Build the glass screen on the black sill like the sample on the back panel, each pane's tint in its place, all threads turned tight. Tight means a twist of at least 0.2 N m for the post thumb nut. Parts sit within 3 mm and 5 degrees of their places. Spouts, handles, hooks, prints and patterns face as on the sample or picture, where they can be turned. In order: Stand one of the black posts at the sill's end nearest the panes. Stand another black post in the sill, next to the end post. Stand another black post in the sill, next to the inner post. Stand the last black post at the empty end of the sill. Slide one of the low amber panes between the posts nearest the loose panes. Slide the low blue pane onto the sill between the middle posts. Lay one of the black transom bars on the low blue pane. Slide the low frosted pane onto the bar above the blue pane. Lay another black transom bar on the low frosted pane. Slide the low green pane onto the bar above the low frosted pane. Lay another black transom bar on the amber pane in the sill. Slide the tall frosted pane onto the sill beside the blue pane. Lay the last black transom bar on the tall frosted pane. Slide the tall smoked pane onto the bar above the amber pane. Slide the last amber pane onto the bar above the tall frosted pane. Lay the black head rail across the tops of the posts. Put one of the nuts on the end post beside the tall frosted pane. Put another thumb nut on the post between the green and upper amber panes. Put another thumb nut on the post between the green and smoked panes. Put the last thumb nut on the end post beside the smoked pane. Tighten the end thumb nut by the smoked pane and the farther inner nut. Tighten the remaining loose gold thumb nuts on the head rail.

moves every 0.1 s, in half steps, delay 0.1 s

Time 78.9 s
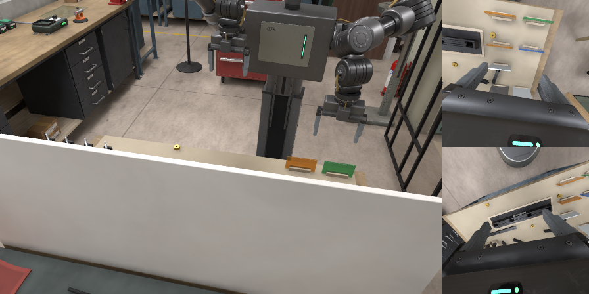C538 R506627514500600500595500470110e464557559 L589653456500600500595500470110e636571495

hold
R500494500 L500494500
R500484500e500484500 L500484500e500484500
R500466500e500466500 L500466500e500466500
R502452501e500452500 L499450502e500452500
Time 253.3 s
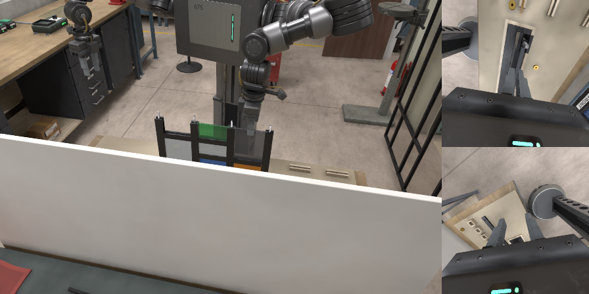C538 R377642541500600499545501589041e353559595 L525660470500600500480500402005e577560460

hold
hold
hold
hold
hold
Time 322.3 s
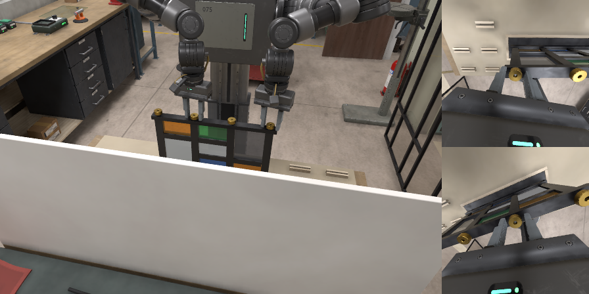C538 R478651479500600500403500523038e428551499 L540652466500600500405500531037e595558480

R500500500501362498500 L499498502500362500500
R500498500500364500500 L500500500500364500500
R500498500500362500500e517476511 L502500501500362500500e504508498
R502500501500362500500 L500502500500362500500e500498500
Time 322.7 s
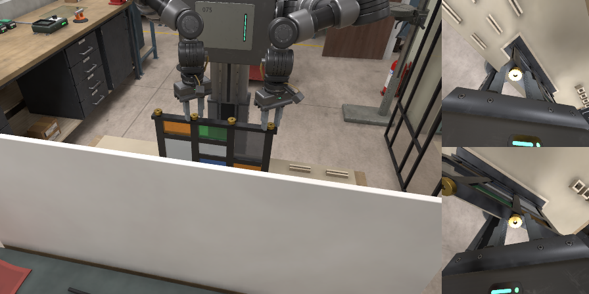C538 R478651479500600500421500439038e430547500 L540651467500600500417500445037e596561479

R500500500500364500500 L500498500500364500500e495486504
R500500500501364498500 L500498500500364500500
R498498499500364500500e504492505 L500498500500364500500e500502500
R500500500500364500500 L500500500500362500500
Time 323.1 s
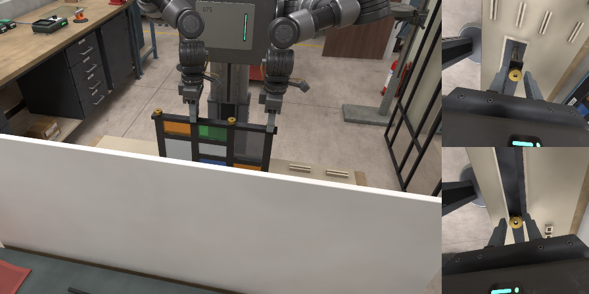C538 R478651479500600500500500400038e434543502 L540651467500600500492500400037e595560479

R500500500500362500500 L500502500500362500500
R500500500500364500500 L500502500500364500500e497496500
R499500502500386500462 L500500500500386500462e492482504
R500500503500426500500 L499498502500426500500
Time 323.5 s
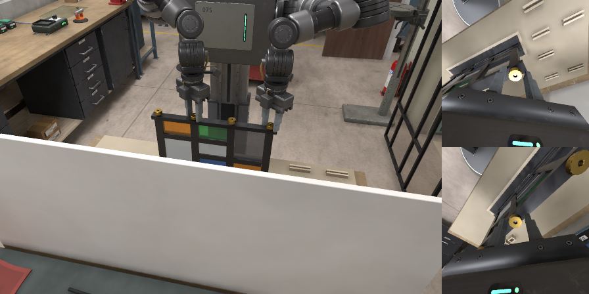C538 R478651479500600500578500437038e435541504 L540652466500600500573500432037e596562479

R499498502500464500500 L499498502502464501500
hold
hold
hold
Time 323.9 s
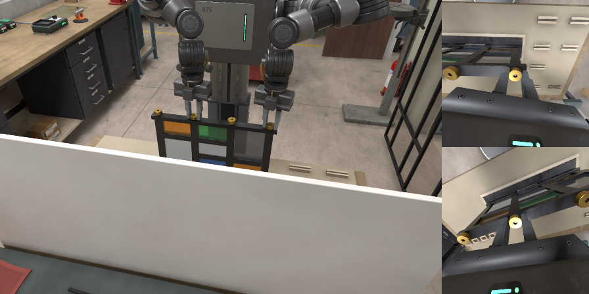C538 R478651479500600500595500468025e437540504 L540651467500600500592500461025e595560479

hold
R499498502500500500500
hold
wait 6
R499496502500550500500 L499500502500550500500
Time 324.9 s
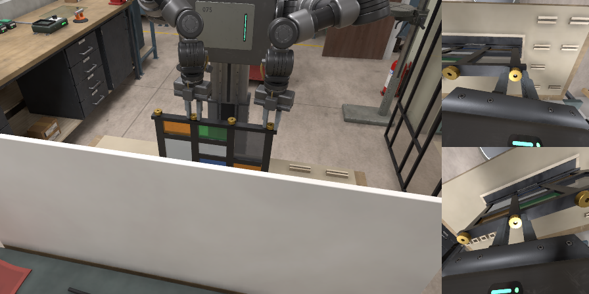C538 R478651479500600500595500468025e437540504 L540651466500600500592500460025e595560479

R499496502500600500500 L499500502500600500500e498488503
R499496502500632500500 L499500502500632500500
R499498502500636500500 L499500502500636500500
R502498501500636500500 L500500503500636500500e496486505
